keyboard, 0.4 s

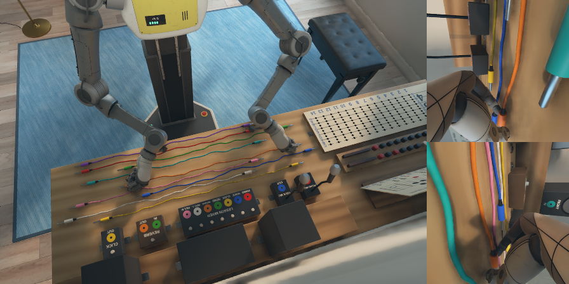R -313 1061 353, -76 61 -21, 26 0 -97, 13, tips 15 30 134, 16 71 136, 7 47 80, -11 43 71. L 402 1060 548, 76 62 21, -27 0 96, 13, tips 15 -30 134, 16 -71 135, 7 -47 80, -11 -44 71. Base. Camera 1074, 3 88 47, 100 -4 0

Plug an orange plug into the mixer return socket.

R> d1 f1 s1 x6 thumb 1 5 0 index 1 -6 1 L> x7 thumb 1 -6 0 index 0 5 0
